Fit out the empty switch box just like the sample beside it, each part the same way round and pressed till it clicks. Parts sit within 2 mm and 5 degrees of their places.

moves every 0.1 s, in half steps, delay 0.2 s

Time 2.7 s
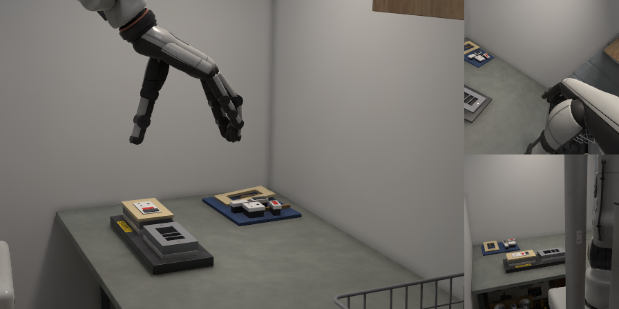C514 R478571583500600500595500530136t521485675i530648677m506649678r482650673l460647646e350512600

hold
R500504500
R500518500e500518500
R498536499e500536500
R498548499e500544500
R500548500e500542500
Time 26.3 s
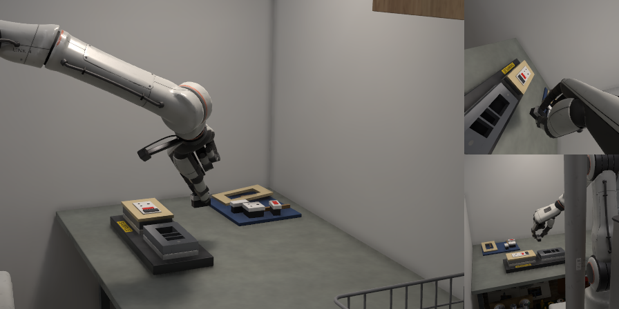C514 R481625661536591522466490594000t520564674i523601677m509564589r486561580l468559572e380531599

R457502414500502503500
R467510431499502504500
R477518451
R489522472
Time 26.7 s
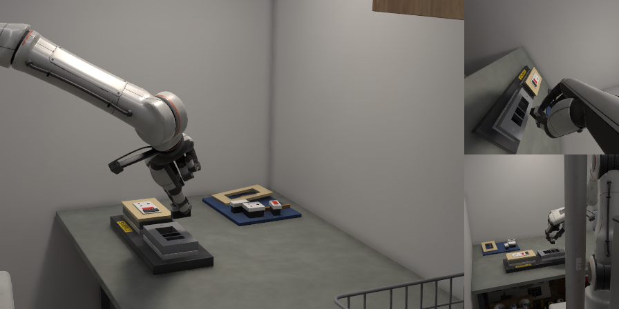C514 R472625645536590523468488594000t520564674i523601677m509564589r486561580l469559572e371529596

R496518489
R500512497
Rt503521491i502476494
R498500499
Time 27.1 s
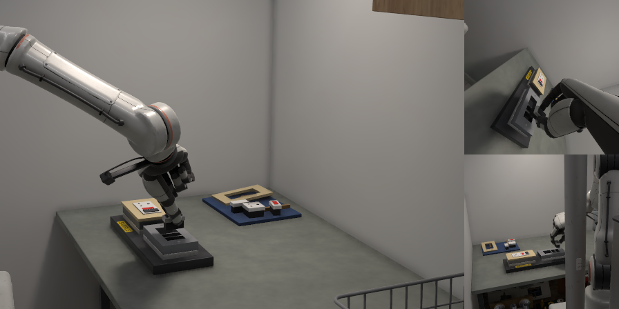C514 R470630640535591523468489594000t520564674i523601677m509564589r486561580l468559572e370529595

hold
hold
hold
hold
hold
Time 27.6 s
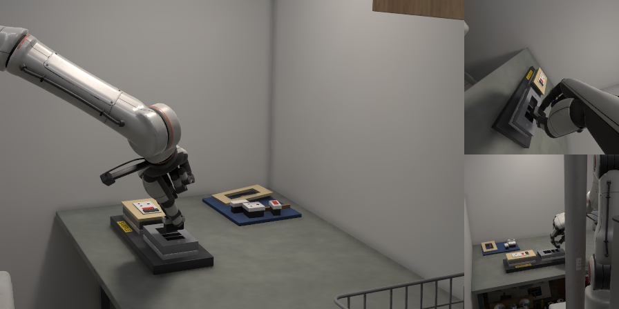C514 R470630640534591522468489594000t519564674i524601677m509564589r486561580l468559572e370529595

hold
R500500500
hold
R500500500
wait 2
R502506501499502502500
R503514502495502504500
R502518501
R498518499
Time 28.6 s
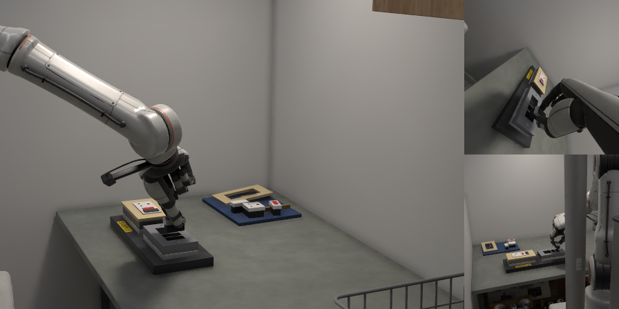C514 R471632640533592520469490595000t519564674i524601677m509564589r486561580l468559572e372529596

R498516499
R500514500
R500514500
R501514498
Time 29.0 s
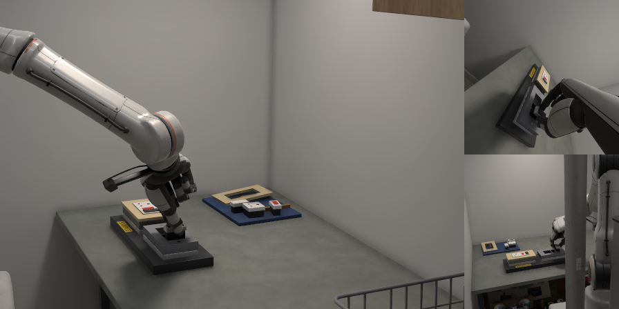C514 R471636640533592520469491595000t519564674i524601677m509564589r486561580l468559572e374530596

R501514498
R501514498
R500514500
Rt504519492
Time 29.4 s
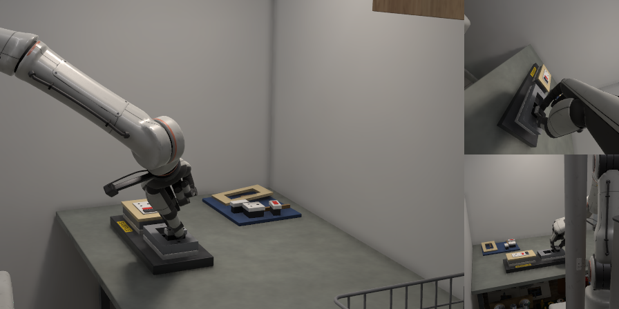C514 R471638640533592520469490595000t519565673i524601677m509564589r486561580l469559572e375530596

R500508500
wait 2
R500504500
R498500499
hold
R498500499
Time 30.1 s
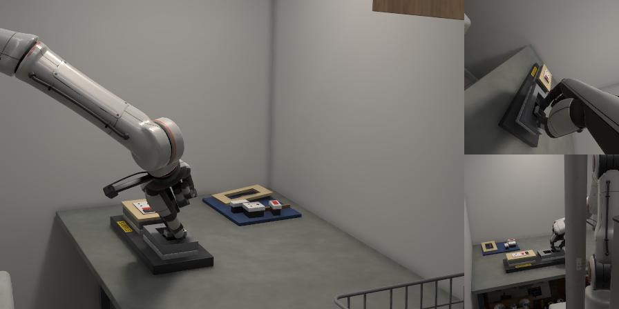C514 R471638640533592520469491595000t518565673i524601677m509564589r486561580l468559572e375530596

hold
hold
Rt498483503i499506500
Rt499484503i499508500
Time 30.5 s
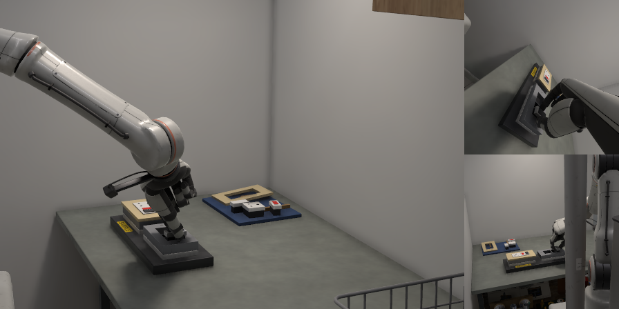C514 R471638640533592520469491595000t518565674i524601677m509564589r486561580l468559572e375530596

Rt499484503
Rt499480503
Rt499479503i500498500
Rt500477503
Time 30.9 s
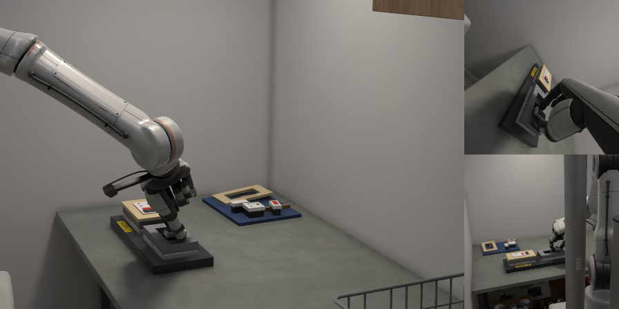C514 R470637640533592520469491595010t516555675i523608677m509564589r486561580l468559572e374530596

Rt501495501i503497500
Rt501510499i504499500
Rt501515498
Rt501512499i504500501
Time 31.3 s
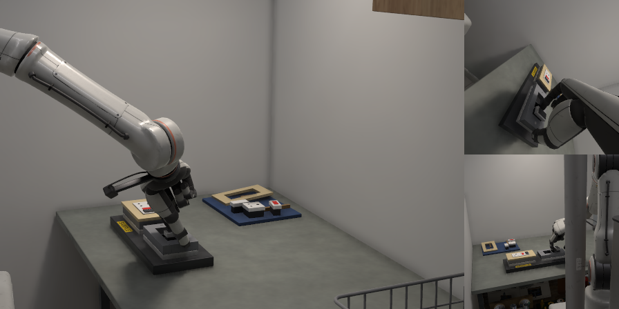C514 R471638640533592520469491595029t516534678i524606677m509564589r486561580l468559572e375530596

Rt501509499
Rt503511498
R500498500t504509498
R499484502t503505498
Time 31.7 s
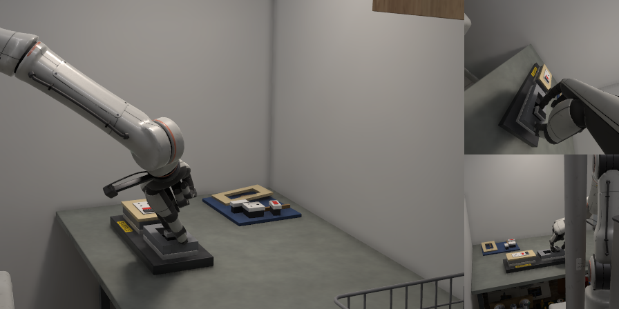C514 R471638640533592520469491595016t517548677i529606678m509564589r486561580l468559572e375530596

R497470500t503502499
R497462500t502500499
R498466499t498496501
R500480500
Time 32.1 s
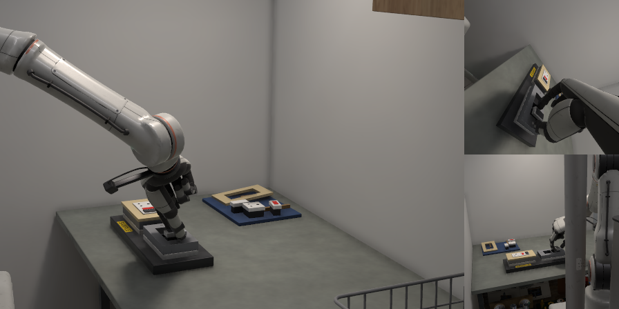C514 R470634640533592520469491595010t520554675i529606678m509564589r486561580l469559572e372529596

Rt497498501
R500500500i501500500
R498498499
R498498499499502502500t503500501i493501500m499498517r500496514l502496512
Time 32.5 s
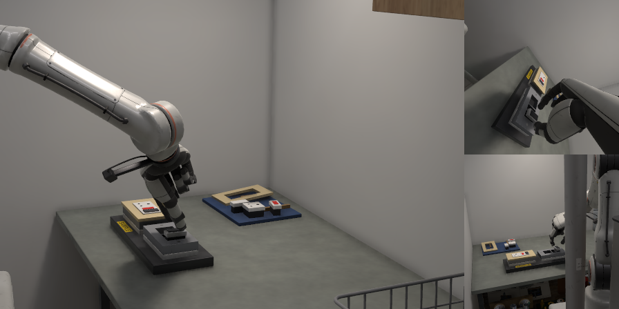C514 R471630640533592520469491595014t518550676i529606678m509564589r486561580l468559572e371529596

R499498502498516503500i491496499
R500498507497528508500t503500500i493491500
R498498509496534509500i498489500l500500503
R500498507496536509500i500489500
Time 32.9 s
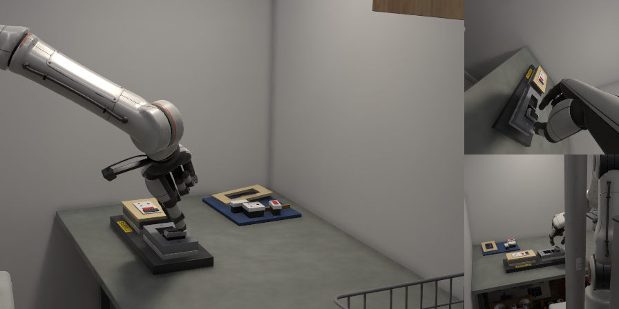C514 R471630640532593516477491597012t520549677i522604678m508562604r486557592l470555583e368529596

R498496506496536509500i500487500
R501496506497536510500i500488500
R501496506500534510500t501511497i501490497m500500498r500500499l500500499
R501498506500534510500t501500500i500497500m501500500r500500501l501500500
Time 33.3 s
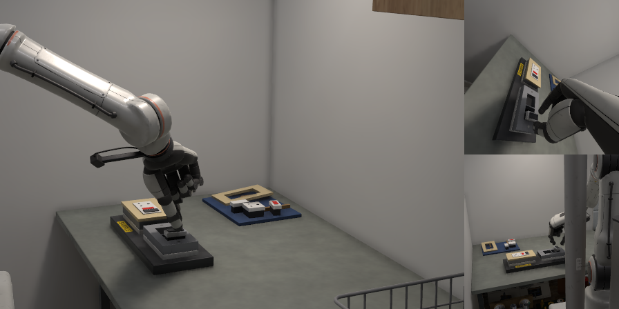C514 R470630641527596505504494600005t521550677i522590679m508562605r486557594l470555585e362529596

R501498506500534510500t501506498i501491498m500500499r500500499l500500499
R501498506500536510500t502516494i503480494m500500496r500501496l500501497
R499498504501534508500t500497501i500501500m500500501r500500501l500500501
R500498503501536508500t499492502i499508502r500500502
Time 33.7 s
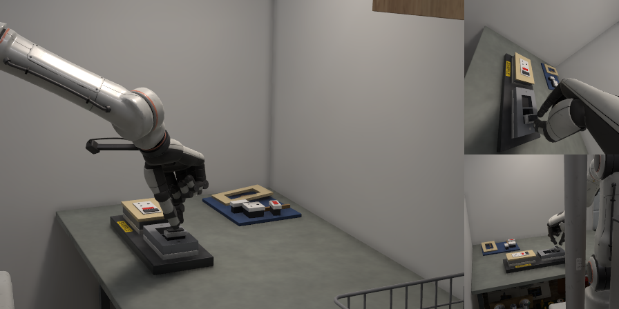C514 R470630642518598499531496595000t522555675i523580677m509562605r486557593l470555584e359529595

R502498504503536510500m500500503l501500502
R502498504503534510500
R500498503504534508500t500499501
R500498503506534509500
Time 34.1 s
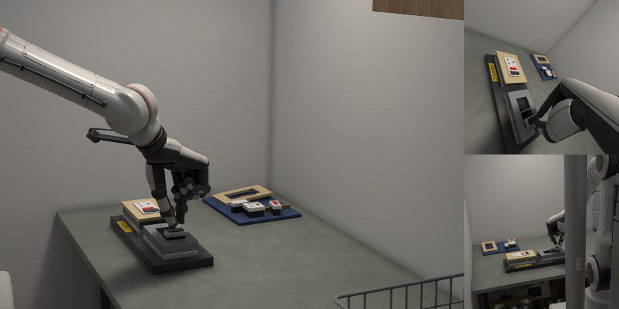C514 R470630643509600496555498583001t521550676i523583678m509562606r486557594l470556585e357529594

R500498503506536509500
R502498501505534506500
R500498500505520504500
R499500502502506501500
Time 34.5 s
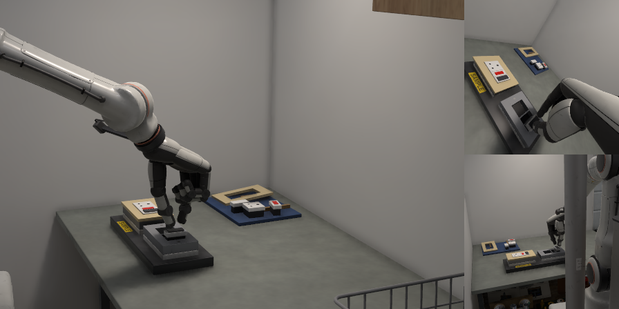C514 R470630644501600499575500566002t521550677i523583678m509562606r486557594l470556585e355529593

R500500500
hold
hold
R498502496
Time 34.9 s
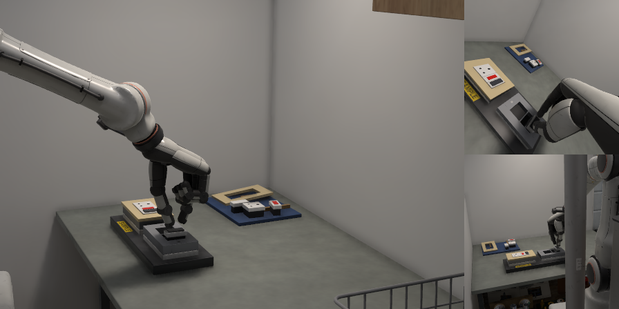C514 R470630645500600500579500561002t521550677i523583678m509562606r486557594l470556585e355529593

R498506493500502500500
R498512496
R498516499
R498522499
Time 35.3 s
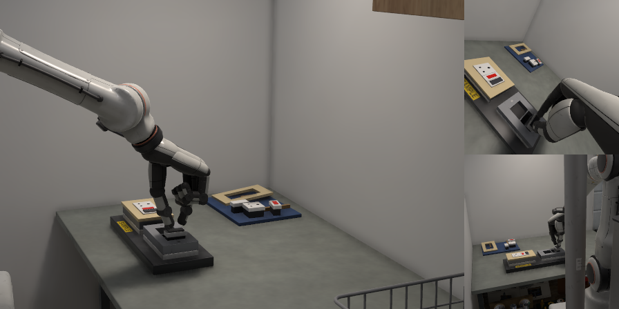C514 R470632644500600500580500561002t521550677i523583678m509562606r486557594l470556585e355529593

R498528496
R496534495i499501501
R496540495
R495538494t499501499
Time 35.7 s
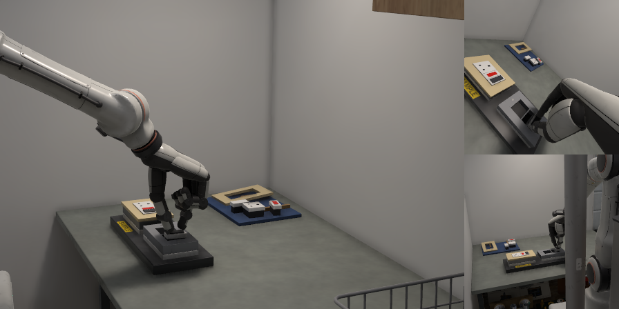C514 R470634644501600501580499561002t522549677i523581677m509562606r486557594l470556585e356529594

R493540492i499505502
hold
R493540492t499504499i498507503
Ri498508503
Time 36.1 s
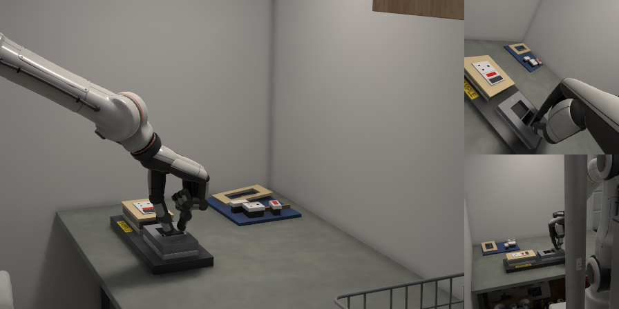C514 R470634644503600502580497560003t522547677i523579677m509562606r486557594l470556585e355529594

Rt499505499i498509503
Ri498510502
Rt500505498i498511502
R496538492t500504498i498513502
R498518496t500497498i497520502
